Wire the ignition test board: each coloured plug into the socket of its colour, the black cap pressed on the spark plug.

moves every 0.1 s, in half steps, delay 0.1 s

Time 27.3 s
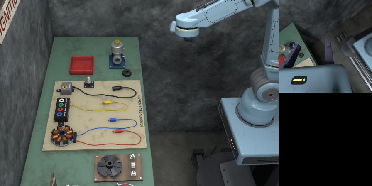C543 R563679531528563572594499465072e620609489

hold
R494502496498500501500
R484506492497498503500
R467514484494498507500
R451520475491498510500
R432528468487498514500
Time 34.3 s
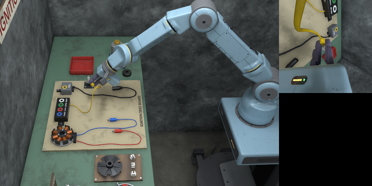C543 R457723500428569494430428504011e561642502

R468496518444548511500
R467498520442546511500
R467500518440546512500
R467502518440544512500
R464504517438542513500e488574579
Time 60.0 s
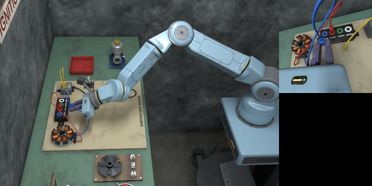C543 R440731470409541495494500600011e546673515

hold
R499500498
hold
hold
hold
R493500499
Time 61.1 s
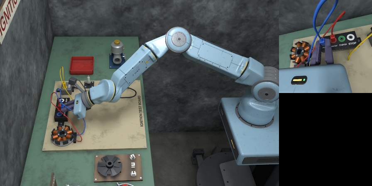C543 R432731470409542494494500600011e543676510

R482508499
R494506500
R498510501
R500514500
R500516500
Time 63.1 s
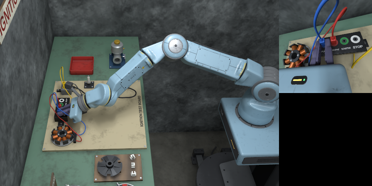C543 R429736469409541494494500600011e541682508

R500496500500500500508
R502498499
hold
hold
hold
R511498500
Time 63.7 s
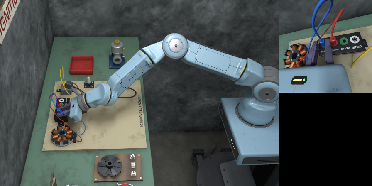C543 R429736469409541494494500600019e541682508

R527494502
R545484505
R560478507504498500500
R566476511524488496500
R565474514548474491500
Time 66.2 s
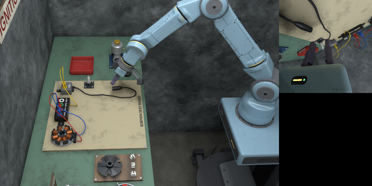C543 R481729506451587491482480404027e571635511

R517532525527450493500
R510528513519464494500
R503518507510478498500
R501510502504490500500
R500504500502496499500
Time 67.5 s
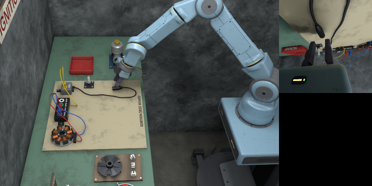C543 R484736511459591492519500402027e569640519

R499520498
R497526499
R497528499500502500500
R499526498
R500518500
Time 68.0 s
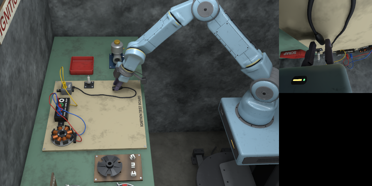C543 R484742511459591492518500402027e566642518

R500510500
R500504500
hold
hold
R500500500500500500474
hold
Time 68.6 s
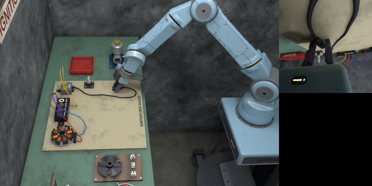C543 R484744511459591492518500402027e565644518

hold
hold
hold
hold
hold
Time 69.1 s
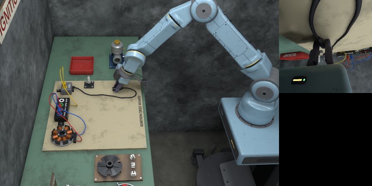C543 R484745511459591492518500402017e565644518

hold
R500490500497504499500
R498478501496510500500
R496470500490524498500
R494470500483538496500
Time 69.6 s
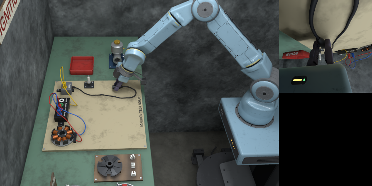C543 R484741511459591492512497401017e566643518

R488466503476552499500
R485464506471562503500
R483470507466566506500
R483474507464566507500
R483476511463566509500
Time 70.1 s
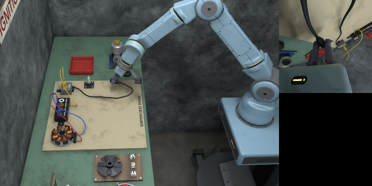C543 R480733512453588492460470413017e569639514

R483480507461564510500
R483482511459562511500
R482482514457560512500
R483484511453560511500
R482488510453558511500
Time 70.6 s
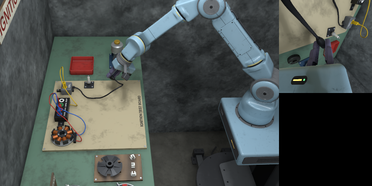C543 R475727515439579492427440468017e571637515

R484490513453554511500
R484490513449554513500
R484490513446552512500
R484490513445550513500
R484494513445548513500
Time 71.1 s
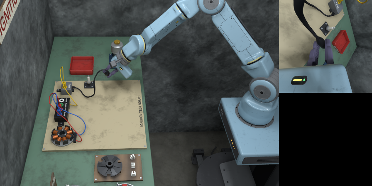C543 R471725518426567492436433538017e573640527

R484496513443546513500e510556587
R483498511441546514500e510570591
R483498511441542514500e510584591
R481502512437540516500e507600588
R480502510439536515500e503606575
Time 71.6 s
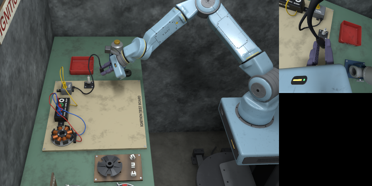C543 R466724522415552494472465589017e576657551

R482504508449528513500
R486506504463520509500
R491504499476512506500
R495502498
R497502499496502502500
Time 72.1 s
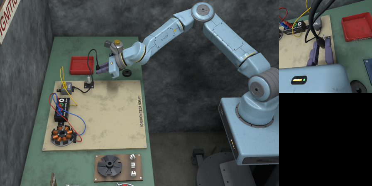C543 R463725523409542494493499600017e576679564

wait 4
R500500500
hold
hold
R494500500
R484500498
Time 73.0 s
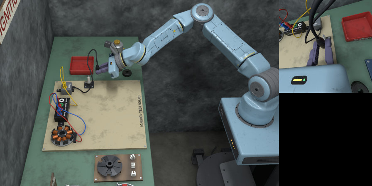C543 R462725523409541495494500600017e576680564

R474502496
R465504495
R462506497499500498500
R465508495
R479508496
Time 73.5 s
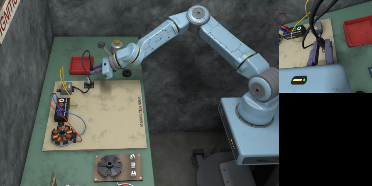C543 R455726522409542494494500600017e570680560

R492510501
R498510501
R500512500
R500516500
R500518500
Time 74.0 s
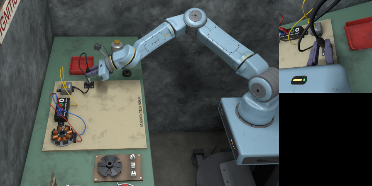C543 R452729522409542494494500600017e568683558

R500520500
R500522500
R501528502
R500536500
R500538500
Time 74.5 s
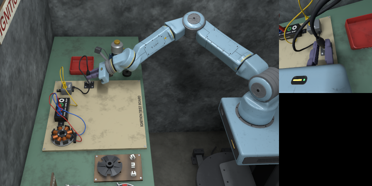C543 R452733522409541494494500600017e568688559

R500548500
R500550500
R500546500
hold
hold
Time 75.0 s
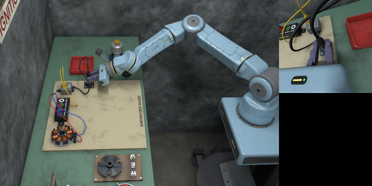C543 R452735522408538494494500600017e567692561

R500530500
R500516500501500491500
R500506500
R500500500
R500498500
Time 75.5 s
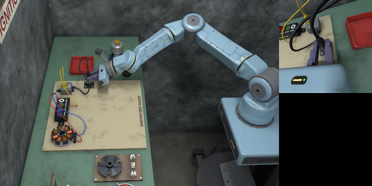C543 R452735522409540494494501600016e567690560

hold
hold
R500498500500500500510
hold
hold
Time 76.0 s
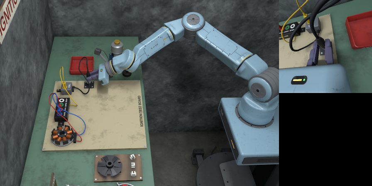C543 R452735522409542494494500600016e567688559

hold
R509496501
R522490501
R540478503501500497503
R559464506501500493500
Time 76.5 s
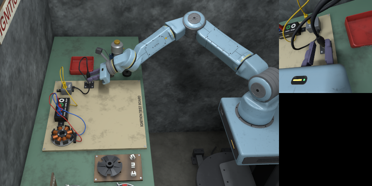C543 R454733522409542494494501600027e569687560

R567454504500500489529
R564452503499500483500
R560446503500500480536e546382470
R557436502501500482500
R545448505502500488500
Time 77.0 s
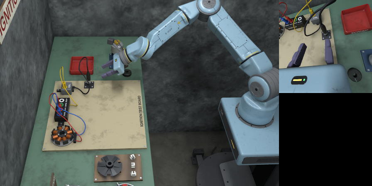C543 R471721523415552495494501600062e581663559

R524468501502500495500
R510488502
R503496501499500498500
R500498500
hold
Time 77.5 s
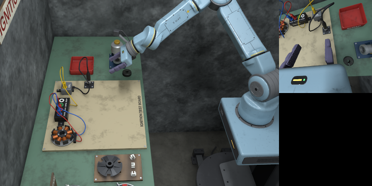C543 R478713524418557495494500600072e588649553

hold
hold
hold
hold
hold
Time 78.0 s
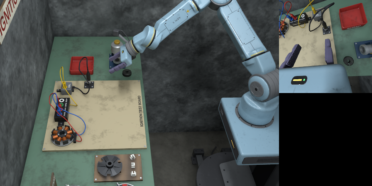C543 R477713523418557495494500600072e587648553

hold
hold
hold
hold
hold
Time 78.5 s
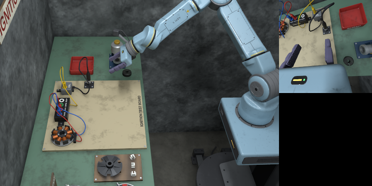C543 R477713524418557495494500600072e587648553

done
